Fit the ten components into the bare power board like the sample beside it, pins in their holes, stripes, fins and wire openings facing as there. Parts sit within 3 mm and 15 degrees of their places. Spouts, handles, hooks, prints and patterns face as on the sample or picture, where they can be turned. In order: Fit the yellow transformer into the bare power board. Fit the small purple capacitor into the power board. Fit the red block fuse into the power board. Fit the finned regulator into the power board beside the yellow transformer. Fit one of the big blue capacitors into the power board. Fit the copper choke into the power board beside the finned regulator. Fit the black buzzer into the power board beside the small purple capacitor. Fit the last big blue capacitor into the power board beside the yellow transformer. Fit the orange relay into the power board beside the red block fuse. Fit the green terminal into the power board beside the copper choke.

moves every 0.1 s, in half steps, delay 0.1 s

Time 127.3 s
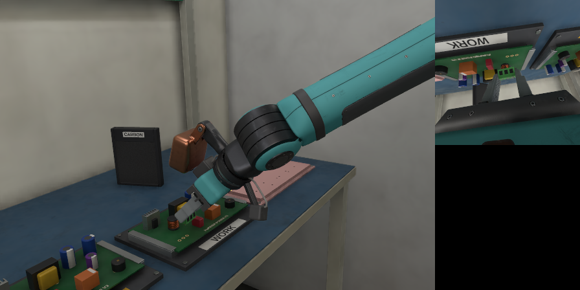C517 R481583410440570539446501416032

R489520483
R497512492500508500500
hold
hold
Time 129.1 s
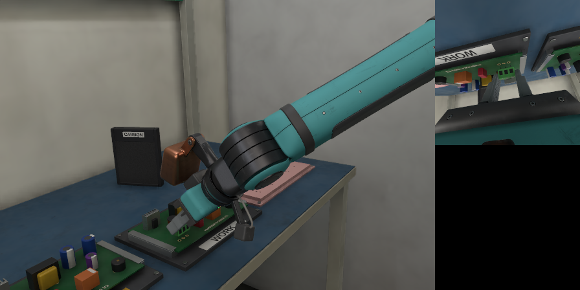C517 R480587408443570543440501420032

R503514500
R503516500
R503514500500500500500
hold
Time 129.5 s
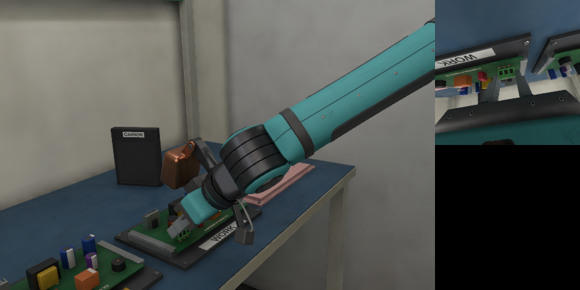C517 R480588407443570543440500420032

hold
hold
R501506502
R501496502
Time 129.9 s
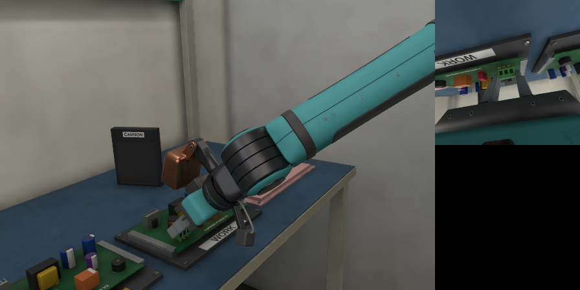C517 R480588407442569543440500420032

R501490502
R503484500
R504482502
hold
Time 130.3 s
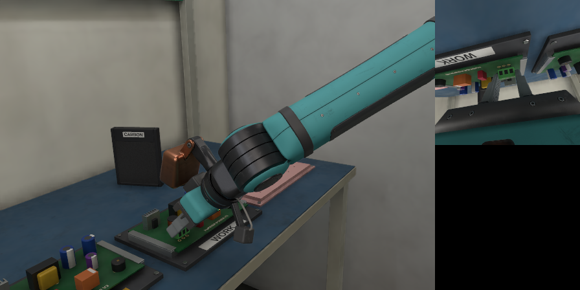C517 R480587407443570543440500420032

hold
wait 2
R502502499
R502506499
R502512499
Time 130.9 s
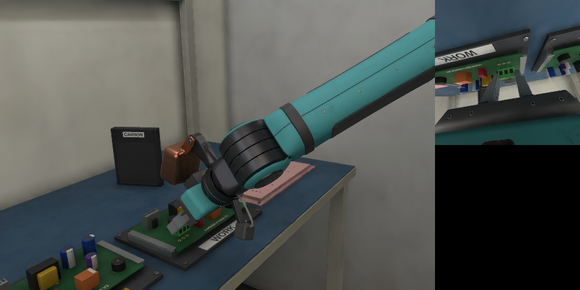C517 R480587407443570543440500420032

R501514502
R501514502
R501514502
hold
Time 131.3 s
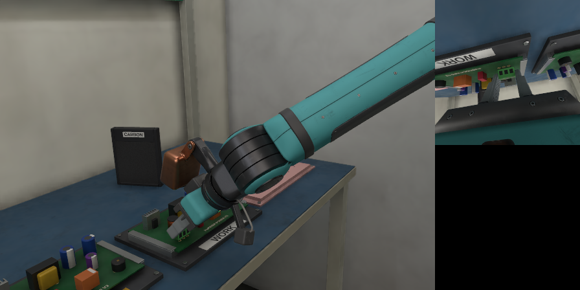C517 R480588407443570543440500420032

hold
hold
R501504502
R502496503
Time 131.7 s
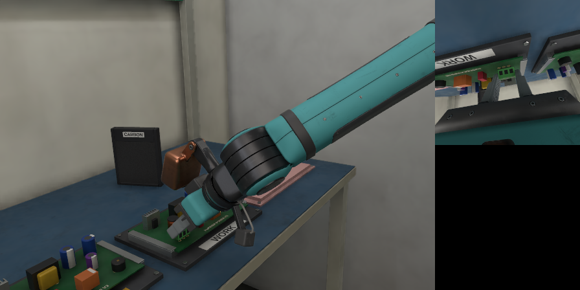C517 R480588407442569543440500420032

R502490503
R504484502
R503482500
hold
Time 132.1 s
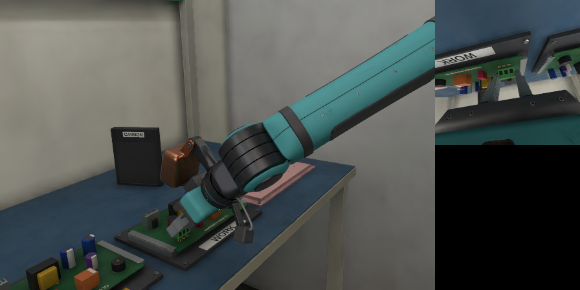C517 R480587408443570543440500420032

hold
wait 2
R505498504
R508502507
R508506507
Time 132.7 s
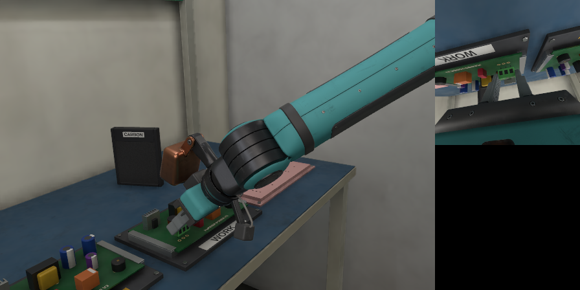C517 R480587408443570543440500420032

R505508504
R502512503
R501512502
R501512502
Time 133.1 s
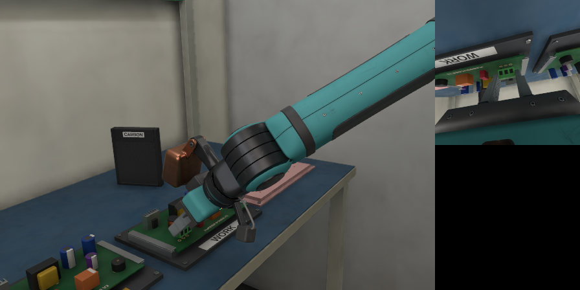C517 R480588408443570543440500420032

R503510500
hold
hold
hold
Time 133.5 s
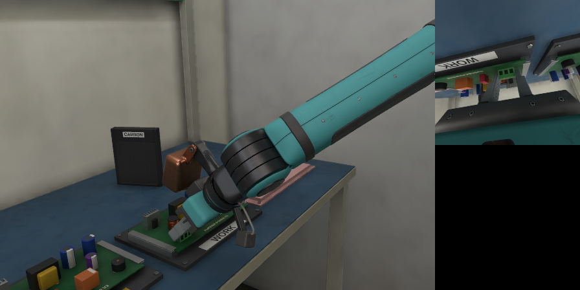C517 R480590408443570543440500420032

R503500500500500500527
hold
hold
hold
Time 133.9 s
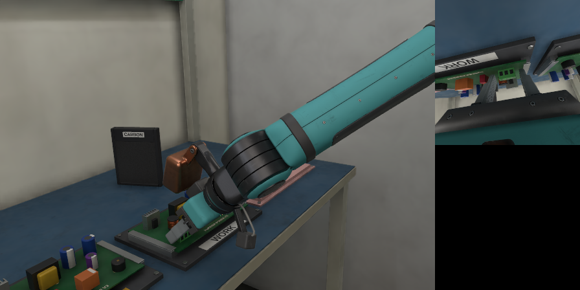C517 R480590408443570543440501420059

R501490502
R501478502
R503454500
R504424499
